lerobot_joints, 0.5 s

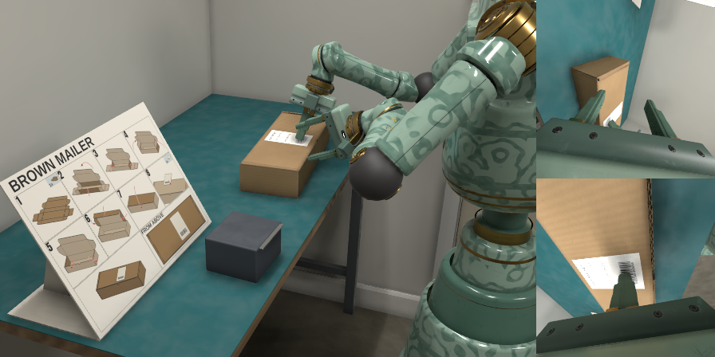R joints 33 14 -26 97 69 -114 -26, 516 -127 88, 26 26 -93, -96 -4 -28, 0. L joints 48 30 -88 123 9 -98 22, 451 49 146, 89 -18 -43, 42 -9 90, 69. Torso joints 351. Base. Camera 125 1339 688, 28 -86 -43, -95 -31 1
{"right_j1.pos": 32.6, "right_j2.pos": 14.1, "right_j3.pos": -25.9, "right_j4.pos": 96.8, "right_j5.pos": 68.7, "right_j6.pos": -114.0, "right_j7.pos": -25.7, "right_grip.pos": 0, "left_j1.pos": 48.0, "left_j2.pos": 30.4, "left_j3.pos": -87.8, "left_j4.pos": 123.0, "left_j5.pos": 8.8, "left_j6.pos": -97.8, "left_j7.pos": 21.8, "left_grip.pos": 62, "t1.pos": 351.3, "forward.pos": 0.0, "left.pos": 0.0, "turn_left.pos": 0.0}

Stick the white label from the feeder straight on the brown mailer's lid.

{"right_j1.pos": 33.3, "right_j2.pos": 17.9, "right_j3.pos": -22.3, "right_j4.pos": 103.4, "right_j5.pos": 79.0, "right_j6.pos": -124.3, "right_j7.pos": -19.3, "right_grip.pos": 32, "left_j1.pos": 48.0, "left_j2.pos": 30.3, "left_j3.pos": -87.7, "left_j4.pos": 123.0, "left_j5.pos": 8.9, "left_j6.pos": -97.9, "left_j7.pos": 21.8, "left_grip.pos": 62, "t1.pos": 350.9, "forward.pos": 0.0, "left.pos": 0.0, "turn_left.pos": 0.0}
